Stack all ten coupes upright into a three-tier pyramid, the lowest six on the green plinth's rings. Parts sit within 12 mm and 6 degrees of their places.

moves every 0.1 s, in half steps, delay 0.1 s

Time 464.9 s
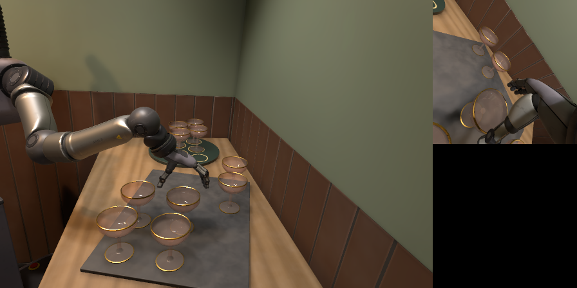C521 R484596408500600500596500526081t513481599i518598599m504599601r490598598e395578415

hold
R498498502
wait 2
R500520502500498500500
R500540502t500502501i500495503m500495503r500495503
R500554500t500504502m500494503
R500554502i500494503m500494503r500495503
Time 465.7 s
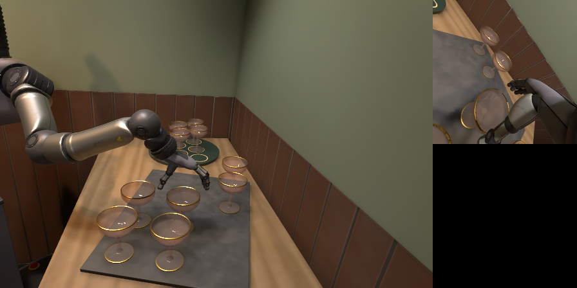C521 R484599408500600500596501527081t512481599i518596601m504597602r490596599e394580415

R498540502t500504502i500494503m500494502r500494502
Rt500503502i500495503m500495502r500494502
R498510502t500505502i500496502m500495501
Rt500506503i500501500m500496501r500494501
R500504502t500502501m500495500
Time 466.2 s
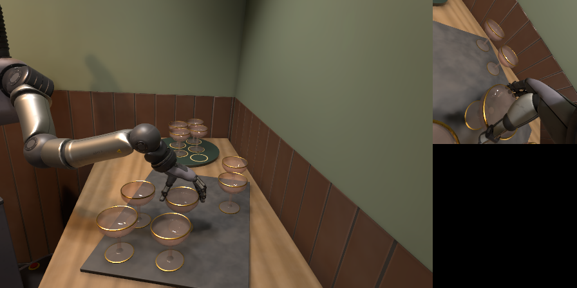C521 R484605408500600500596500527081t512486602i518590604m504588605r490588602e393581415

Rm500495500r500496500
Rt501503501i500499500m499500500
Rt501515505i500492503m500498501
Rt501527506i500486504m500495501
Rt501536505i499482504m500491500
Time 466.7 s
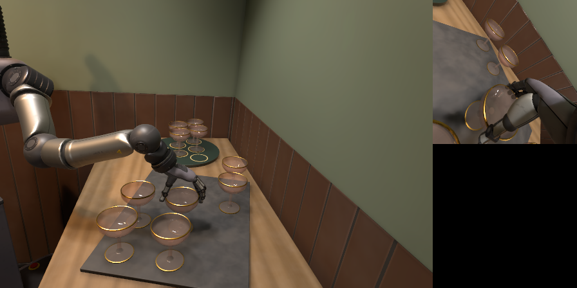C521 R484606408500600500596500527081t512485602i518589604m503586606r490584602e393581415

Ri499484504r500496501
Rt501534505r500495501
R502502504t500532504m501490501r500494501
R501486512i499483504e504502504
R502468526e506500504
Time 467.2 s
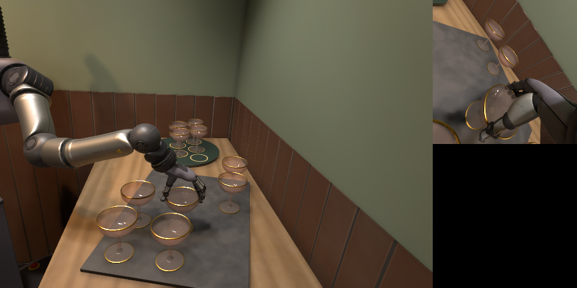C521 R484605408499600500596501527081t513489603i518589604m503586605r490584603e393581415

R503458564502498498500e508502507
R505454601500496498500e510500507
R504462631500494500500t499531504m501490500e513500511
R505472647500492500500e519498513
R507480655502492502500e525494516
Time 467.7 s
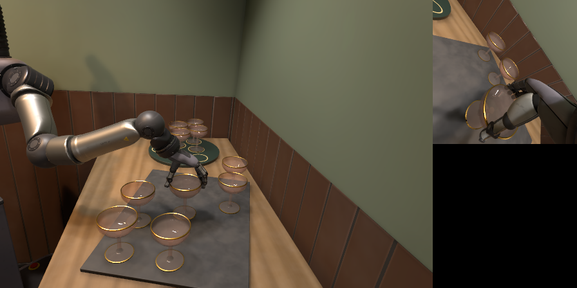C521 R485599424500600500596500529081t513489603i518589604m503586606r489584603e395582417

R506486657502490500500e529488516
R506490657502490500500e535482519
R504492657500490500500e541474521
R504492657500490502500e546466523
R506494657502490502500t498531503r501495501
